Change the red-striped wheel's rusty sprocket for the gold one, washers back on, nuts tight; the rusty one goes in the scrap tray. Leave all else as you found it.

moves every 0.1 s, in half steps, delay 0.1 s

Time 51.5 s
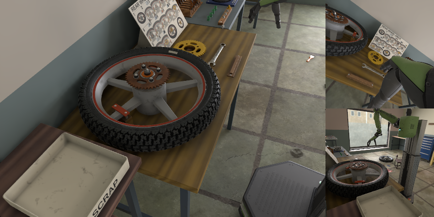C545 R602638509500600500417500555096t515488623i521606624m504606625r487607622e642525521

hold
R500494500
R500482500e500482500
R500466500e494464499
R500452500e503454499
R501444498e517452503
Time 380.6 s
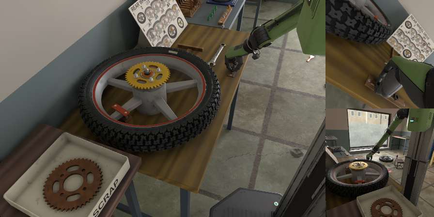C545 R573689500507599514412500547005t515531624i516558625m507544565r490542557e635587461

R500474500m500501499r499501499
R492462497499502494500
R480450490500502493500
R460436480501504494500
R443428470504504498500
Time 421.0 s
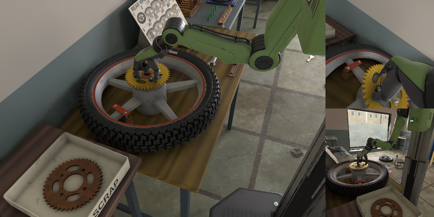C545 R480652445498600498410500544032t515514624i515580626m506544575r490540566e574619423

R503502530508500495500
R493500531
R490500527505500496500
R488500523504500498500
R488498519503500499500
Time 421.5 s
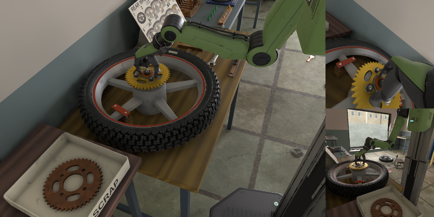C545 R479652452501600502410500544032t515514625i515579626m506544575r490540566e571617427

R491498511
hold
R500498500500500500500
hold
R499500497
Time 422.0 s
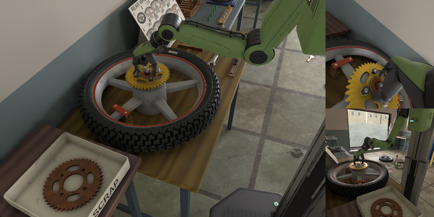C545 R477652453501600503410500544032t515514625i515579626m506544575r490540566e570617428

R495502490497500501500
R493502481496500502500
R499500478496500502500
R508500476496500502500
R508500476496500502500i501499500
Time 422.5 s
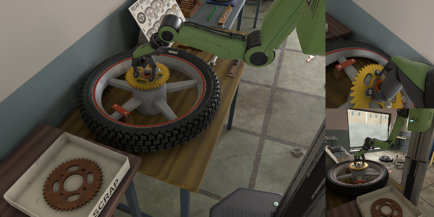C545 R477652450500600501410500544032t514515625i514580626m506544575r490540566e570617426

R503500476496500502500
R493500477494500501500t504499500i502497500
R486500477t505500500
R483498478496498502500i503500500
R487500480i502503500
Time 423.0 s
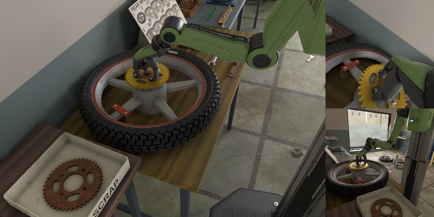C545 R477652445499600497410500544032t514512625i515575625m506543574r490540566e571618424

R500502488497500501500t502503500i501504500
R518500494t499501500i499502500
R526498504503500499500
R522498514506500499500
R511502523507500497500
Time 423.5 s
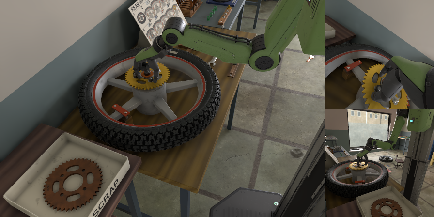C545 R479652444498600497410500544032t516515625i515579625m506544575r490540566e573618422

R502502532508500495500
R494500532507500497500
R489500529505500496500
R488498523504500498500
R487496518
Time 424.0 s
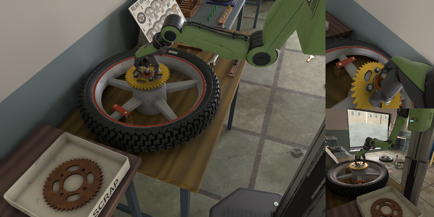C545 R479652451502600502410500544032t515515625i515579625m506544575r490540566e572617426

R492498509
hold
R500500500500500500500
hold
hold
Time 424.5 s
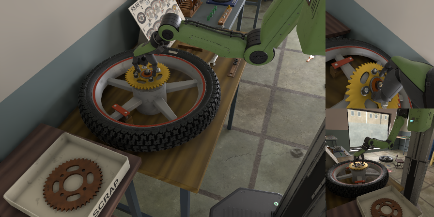C545 R478652453502600503410500544032t515515625i515579625m506544575r490540566e570617428

R495500490497500501500
R491502480496500502500
R498502477496500502500
R508500479496500502500
R509500477496500502500
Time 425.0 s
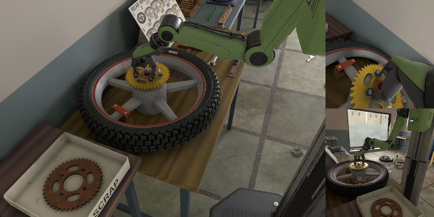C545 R477652449500600500410500544031t513516624i515580625m506544575r490540566e571617426

R503500476496500502500
R494500475494500501500t504498500i501497500
R487500475t506497500i503495500
R485500472496498502500t507498500
R485500467496498502500t507501500i504494500
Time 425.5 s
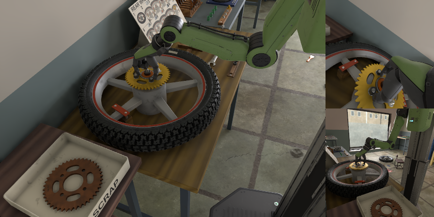C545 R478652448499600497411500545036t513512624i513582625m506544575r490540566e571618424

R492500464i504493500
R501500463t505504500
R508500472503494499500i505491500
R509500485504494498500t502504500i505491500
R509500512507496497500t497501500i500500501
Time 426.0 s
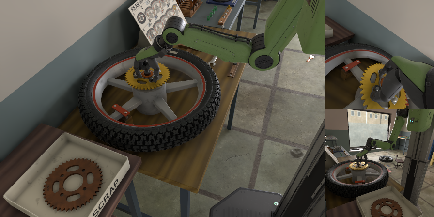C545 R479652444499600498410500544029t519515624i517574625m506544575r490540566e573618423

R506500532507498497500i498504500
R500502538507500497500t497499500
R492502528505500496500
R487500518i499502500
R484498514503500499500
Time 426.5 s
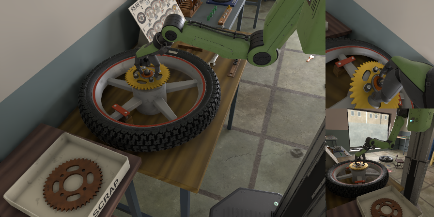C545 R479652452501600502410500544031t516515624i515578625m506544575r490540566e572617427

R489498510
hold
hold
hold
hold
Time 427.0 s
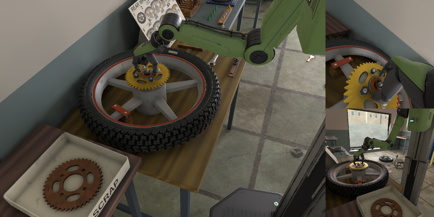C545 R478652453501600503410500544031t516515624i515579625m506544575r490540566e570617428

hold
R495502490497500501500
R492502479494500501500
R498502473494500501500
R508500476
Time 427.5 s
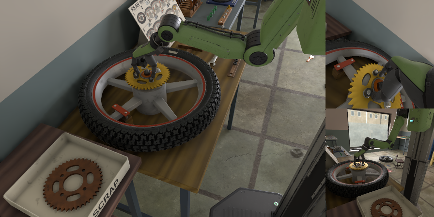C545 R477652450500600500410500544031t514516624i515579625m506544575r490540566e570617426

R508500479496500502500
R502500478496500502500
R494500475496500502500t505497501i501499501
R488500474494500501500t507496501i503498501
R484500469t508496501
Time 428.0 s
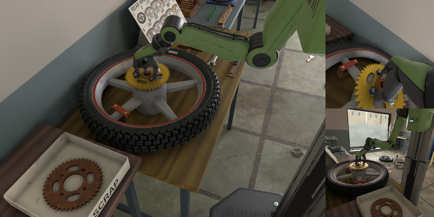C545 R478652448499600497411500545032t510515624i513581626m506544574r490540566e571618424

R484500464496498502500t510497501i504496500
R492500464t507501500i504495500
R500500462t505503500i505494500
R506500471501494498500t502503500i505492500
R508500486504494498500t498502500i505495500
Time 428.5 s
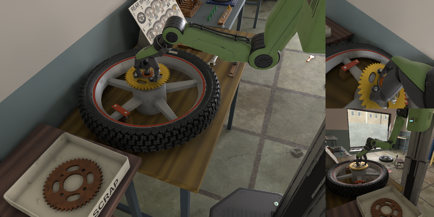C545 R479652445498600496411500546033t520513625i515578625m506544575r490540566e573618423

R511502516508496495500t496501500i499501500
R507502535507498497500t496501500i498503500
R499500537507500497500
R492500528
R487500520504500498500i498500500
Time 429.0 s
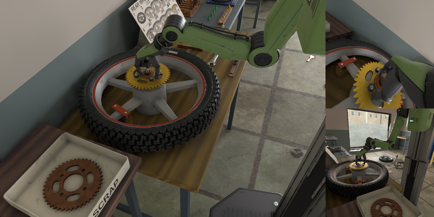C545 R480652450501600501410500544032t516515625i516579625m506544575r490540566e573618426

R486498515
R489498510
R497498505500500500500
R498498499
R499498497
